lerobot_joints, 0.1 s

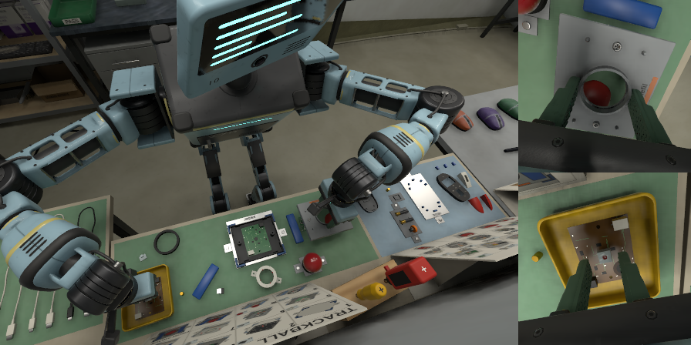R joints 133 62 -100 105 -86 87 -138, 506 -346 39, 0 0 -100, 2 -100 0, 32. L joints 136 45 -98 119 100 -85 -17, 444 174 68, -2 -3 -100, -100 1 2, 57. Torso joints 306. Base. Camera 639 -105 727, -50 17 -85, 29 96 3
{"right_j1.pos": 132.7, "right_j2.pos": 62.1, "right_j3.pos": -100.3, "right_j4.pos": 105.3, "right_j5.pos": -86.4, "right_j6.pos": 86.9, "right_j7.pos": -138.3, "right_grip.pos": 29, "left_j1.pos": 136.2, "left_j2.pos": 44.9, "left_j3.pos": -98.2, "left_j4.pos": 119.3, "left_j5.pos": 99.5, "left_j6.pos": -85.1, "left_j7.pos": -17.1, "left_grip.pos": 52, "t1.pos": 306.0, "forward.pos": 0.0, "left.pos": 0.0, "turn_left.pos": 0.0}

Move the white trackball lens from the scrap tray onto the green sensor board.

{"right_j1.pos": 131.2, "right_j2.pos": 62.1, "right_j3.pos": -100.7, "right_j4.pos": 105.3, "right_j5.pos": -87.5, "right_j6.pos": 85.3, "right_j7.pos": -138.3, "right_grip.pos": 29, "left_j1.pos": 136.2, "left_j2.pos": 44.9, "left_j3.pos": -98.2, "left_j4.pos": 119.3, "left_j5.pos": 99.5, "left_j6.pos": -85.1, "left_j7.pos": -17.1, "left_grip.pos": 41, "t1.pos": 306.0, "forward.pos": 0.1, "left.pos": 0.2, "turn_left.pos": 0.0}
